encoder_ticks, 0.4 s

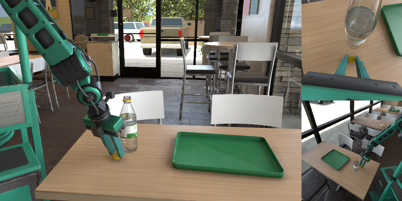R joints -67 25 -11 128 -24 13 132, 423 438 776, -17 36 -92, 91 42 0, 30. Camera 1144 84 1212, -78 55 -30, 58 82 -1
1287,2331,1928,3499,1778,2196,3545,30

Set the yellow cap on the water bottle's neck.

1282,2235,1918,3474,1755,2295,3586,0
